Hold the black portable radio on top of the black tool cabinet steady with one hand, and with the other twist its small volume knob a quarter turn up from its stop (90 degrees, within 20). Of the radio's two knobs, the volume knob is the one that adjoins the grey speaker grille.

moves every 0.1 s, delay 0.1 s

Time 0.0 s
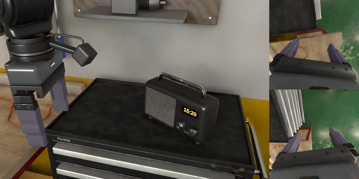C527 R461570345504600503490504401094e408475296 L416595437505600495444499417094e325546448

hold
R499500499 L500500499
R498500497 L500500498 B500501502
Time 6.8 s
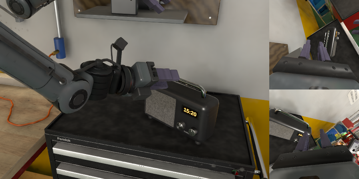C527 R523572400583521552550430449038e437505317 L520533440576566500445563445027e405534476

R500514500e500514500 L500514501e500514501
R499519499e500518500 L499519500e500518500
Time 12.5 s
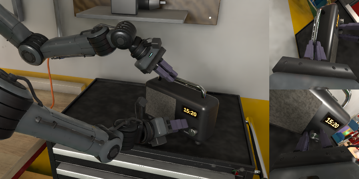C527 R537621419583521552550430449033e440557341 L531591444575566500444563446012e407576474

hold
hold
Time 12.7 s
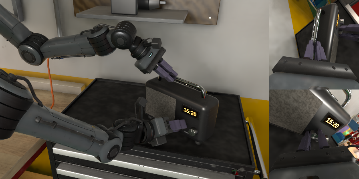C527 R536622419583522552550430449027e440557341 L531591444575566499444563446012e407576474

hold
R500499500505500504500
R500499500511500510500
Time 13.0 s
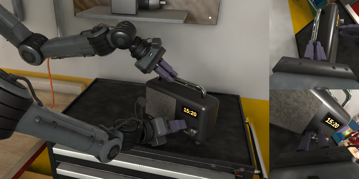C527 R536622419582522552551431449027e440557341 L531591444575566499444563446012e407576474

R500500500517500517500
R500500500523500523500
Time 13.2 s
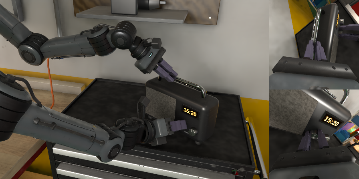C527 R536622419580524555557442442027e440557339 L531591444575566500444563446012e407576474

R500500500526500526500
R500500500526500526500
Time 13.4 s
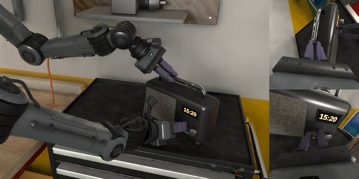C527 R536622419575528560566466433027e440557337 L531591444575566500444563446012e407576474

R500500500526500526500
R500500500526501526500
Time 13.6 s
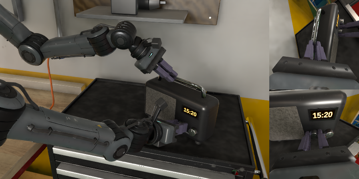C527 R536622419569530566571494429027e439558335 L531591444575566500444563446012e407576474

R500500501526501526500
R500499501525500525500
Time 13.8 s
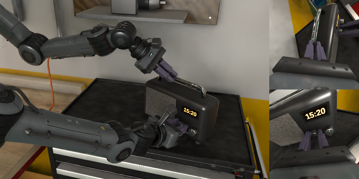C527 R536622419563529572569523431027e438559335 L531591444575566500444563446012e407576474

R500499501523500523500
R500499501521501520500
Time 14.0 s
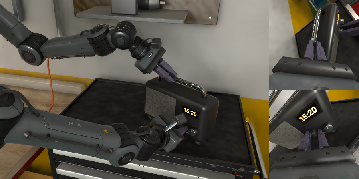C527 R536622419557527578562548438027e437561337 L531591444575566500444563446012e407576474

R500499501515501515500
R500499501509500509500
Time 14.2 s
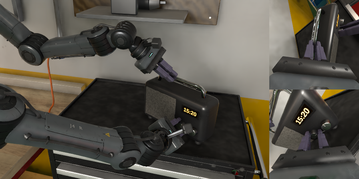C527 R536622419554523581554565446027e437563340 L531591444575566500444563446012e407576474

R500499501505500504500
hold
